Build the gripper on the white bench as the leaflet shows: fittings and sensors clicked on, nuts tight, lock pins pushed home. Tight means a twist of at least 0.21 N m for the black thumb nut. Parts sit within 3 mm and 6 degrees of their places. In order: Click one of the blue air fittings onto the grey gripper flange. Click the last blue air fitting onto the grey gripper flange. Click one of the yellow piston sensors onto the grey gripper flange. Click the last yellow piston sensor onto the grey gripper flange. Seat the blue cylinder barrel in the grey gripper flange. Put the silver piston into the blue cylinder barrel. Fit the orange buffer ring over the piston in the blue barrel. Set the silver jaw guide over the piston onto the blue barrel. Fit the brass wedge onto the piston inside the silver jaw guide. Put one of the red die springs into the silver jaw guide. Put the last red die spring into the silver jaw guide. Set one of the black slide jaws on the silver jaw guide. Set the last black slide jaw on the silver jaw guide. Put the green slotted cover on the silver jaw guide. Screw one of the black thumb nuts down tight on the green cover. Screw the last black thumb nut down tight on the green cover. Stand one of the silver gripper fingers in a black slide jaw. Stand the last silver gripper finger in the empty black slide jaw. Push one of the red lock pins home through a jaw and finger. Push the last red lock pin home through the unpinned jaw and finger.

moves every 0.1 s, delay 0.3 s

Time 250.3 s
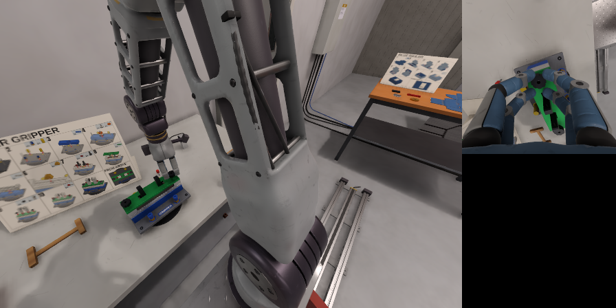C541 R443612348500600500551500414009t518488647i518513647m482513647r482487647e489479304

R500501500500548500500t500504498i500494497m500493497r500507497
R500501500500559501500t500508495i500489493m500487493r500512493
R500500500500562501500t500514493i500482491m500481491r500518491
R501499500499562501500
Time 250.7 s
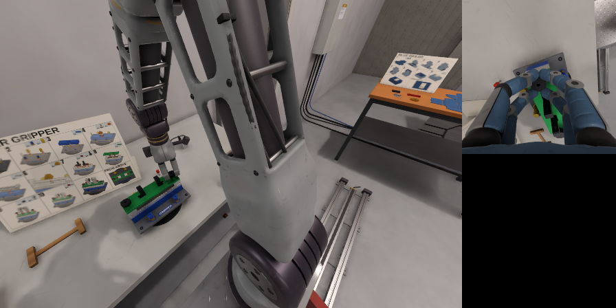C541 R443613348500600500541501409000t518493648i518507647m482509647r482491647e488479305

R501499500499562500500r500514494
R501499499500563500500m500487494
R501499499500563500500t499510495
R501499499500562501500
